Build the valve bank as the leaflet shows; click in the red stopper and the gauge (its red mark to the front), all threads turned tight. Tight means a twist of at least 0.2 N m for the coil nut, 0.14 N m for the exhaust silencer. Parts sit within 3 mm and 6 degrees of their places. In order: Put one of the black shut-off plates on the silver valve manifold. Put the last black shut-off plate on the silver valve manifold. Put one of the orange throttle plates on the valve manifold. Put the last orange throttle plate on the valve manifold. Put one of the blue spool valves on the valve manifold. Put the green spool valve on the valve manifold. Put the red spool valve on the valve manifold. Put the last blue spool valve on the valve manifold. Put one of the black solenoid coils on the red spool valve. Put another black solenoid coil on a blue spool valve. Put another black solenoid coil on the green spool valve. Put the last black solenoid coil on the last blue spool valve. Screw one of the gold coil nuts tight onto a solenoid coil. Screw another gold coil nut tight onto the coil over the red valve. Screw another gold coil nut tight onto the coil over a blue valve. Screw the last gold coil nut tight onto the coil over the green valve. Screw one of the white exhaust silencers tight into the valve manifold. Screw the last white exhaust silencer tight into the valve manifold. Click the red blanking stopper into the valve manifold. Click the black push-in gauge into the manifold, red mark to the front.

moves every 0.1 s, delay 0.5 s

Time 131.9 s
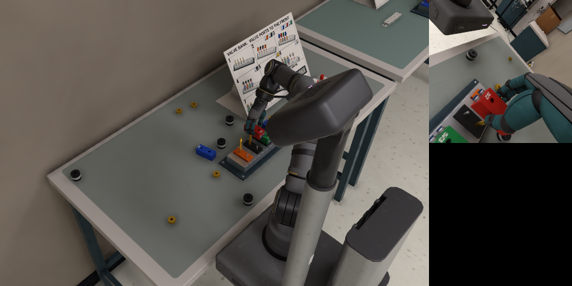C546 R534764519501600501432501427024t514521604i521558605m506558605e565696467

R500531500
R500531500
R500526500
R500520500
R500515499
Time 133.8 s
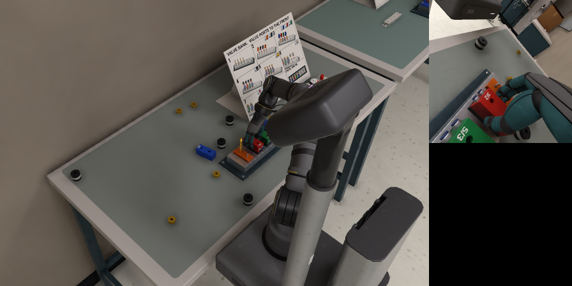C546 R534780519501600501432501427030t513518605i521560605m506560605e566701470

R499470500t499500500
R500456500
R498452502500503500500
R494457506500508500500t500501500
R485467511500518500500
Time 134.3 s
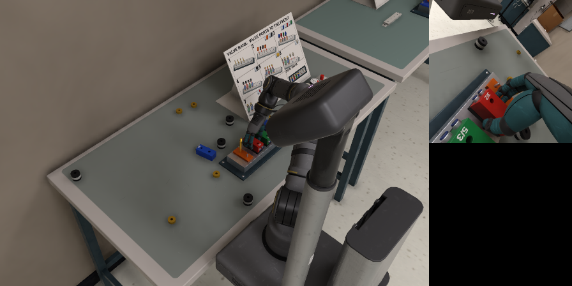C546 R534779519501600501432501427036t513515605i521563605m506563605e566701470

R477476519500529500500
R469482524500539500500
R464487527500546500500
R461491527500550501500
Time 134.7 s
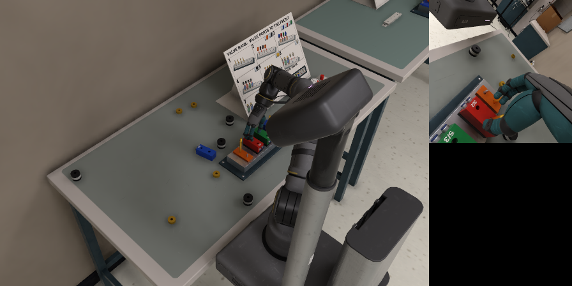C546 R534766519501600501431501428036t513515605i521563605m505563605e565695466

R460495526501552501500
R461498524501553501500
R462501521501553501500
R464504516501553501500i499500500
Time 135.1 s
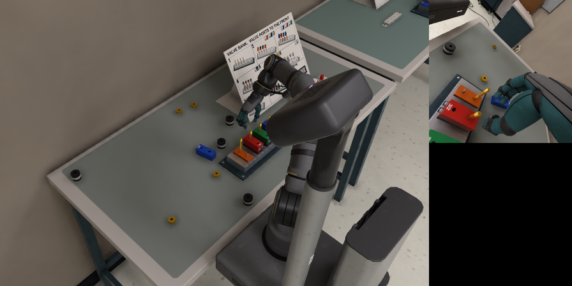C546 R526758525502600501411502454035t513515605i521563605m505563605e563693465

R465506512501553501500
R467509507501553500500
R469511502501553500500
R471513497501552500500
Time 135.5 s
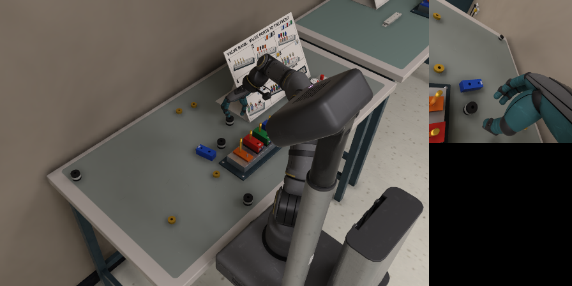C546 R513756533502600500401502511035t513516605i521563605m505563605e558687460

R474514491501551500500
R477516486502551500500
R481519481502551500500
R484521477502552499500
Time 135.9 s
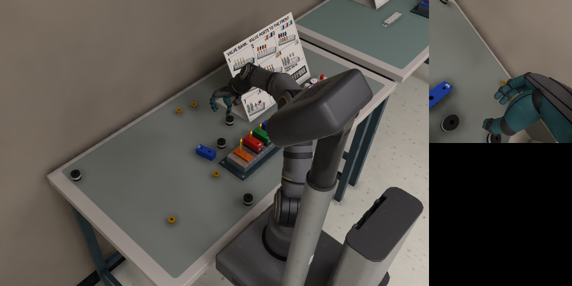C546 R502759537501600499424502565035t513516605i520563605m505563605e547682454

R487524473502552499500
R490528473502549499500
R493533475502543499500
R497535480501533498500
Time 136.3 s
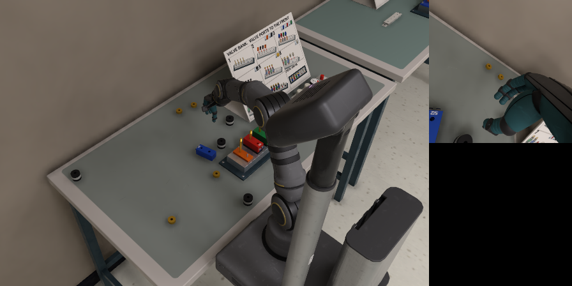C546 R494764534500600498473502596035t513516605i520563605m505563605e528682444

R498533487501521499500
R500525493500511499500
R500515497
hold
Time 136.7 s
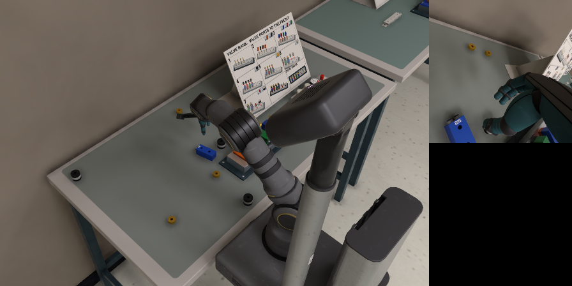C546 R489772525499600499529502596035t513516605i520563605m505563605e509690435

hold
hold
R503509499t500498500i500502500m500502500
R505517498t500497500i500503500m500503500
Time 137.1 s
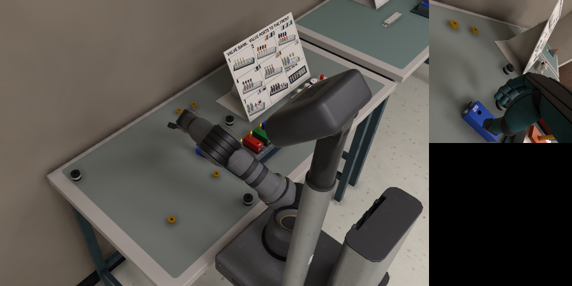C546 R488783521500600500552500586035t513516605i520563605m505563605e502697433

R506524497
R504524498
R502517499
hold
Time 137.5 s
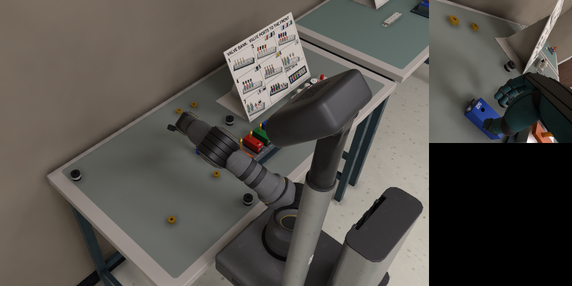C546 R488784520500600500552500585035t513515605i520563605m505564605e502698433

hold
hold
hold
hold
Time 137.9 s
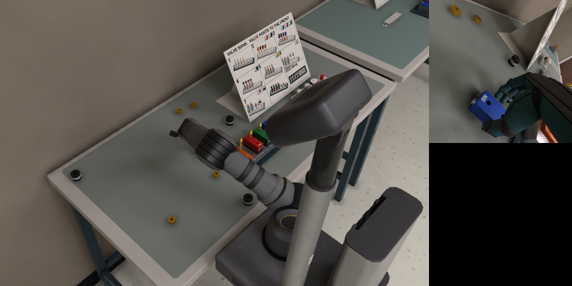C546 R490792520500600500552500585040t513513605i520566605m505566605e500701434

hold
R501500501
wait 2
R501500501500499500500t500507500i500495500m500495500
Rt500512500i500489500m500489500
Ri500489500m500488500
Rt501508498i500498499m500497499
Rt502520494i499494498m499494497
R500500500t504532486i498488496m499489494
